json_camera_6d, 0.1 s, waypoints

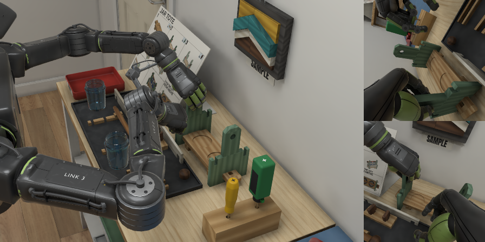R -44 18 1275, -18 53 83, 90 -26 36, 18, tips 15 23 125, 15 70 125, 6 43 74, -10 40 66, -22 39 59. L 36 -52 1417, 41 58 71, -44 -56 71, 10, tips 15 -31 125, 22 -55 126, 5 -56 125, -12 -54 121, -28 -53 109. Base. Camera 916, 2 -82 -57
{"right": {"position": [-0.044, 0.018, 1.275], "rotation": [-0.407, -0.809, 0.424, 0.896, -0.264, 0.357], "gripper": 0.018, "thumb": [0.015, 0.023, 0.125], "index": [0.015, 0.070, 0.125], "middle": [0.006, 0.043, 0.074], "ring": [-0.010, 0.040, 0.066], "little": [-0.022, 0.039, 0.059]}, "left": {"position": [0.036, -0.052, 1.417], "rotation": [-0.802, 0.597, -0.022, -0.436, -0.559, 0.706], "gripper": 0.010, "thumb": [0.015, -0.031, 0.125], "index": [0.022, -0.055, 0.126], "middle": [0.005, -0.056, 0.125], "ring": [-0.012, -0.054, 0.121], "little": [-0.028, -0.053, 0.109]}, "base": [0.000, 0.000, 0.000]}

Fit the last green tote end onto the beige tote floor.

{"right": {"position": [-0.044, 0.018, 1.276], "rotation": [-0.412, -0.806, 0.425, 0.895, -0.269, 0.357], "gripper": 0.018, "thumb": [0.014, 0.024, 0.124], "index": [0.015, 0.070, 0.125], "middle": [0.006, 0.043, 0.074], "ring": [-0.010, 0.040, 0.065], "little": [-0.021, 0.039, 0.059]}, "left": {"position": [0.036, -0.051, 1.416], "rotation": [-0.799, 0.601, -0.022, -0.438, -0.557, 0.706], "gripper": 0.000, "thumb": [0.015, -0.053, 0.117], "index": [0.020, -0.039, 0.119], "middle": [0.005, -0.055, 0.125], "ring": [-0.012, -0.051, 0.121], "little": [-0.026, -0.051, 0.108]}, "base": [0.000, 0.000, 0.000]}
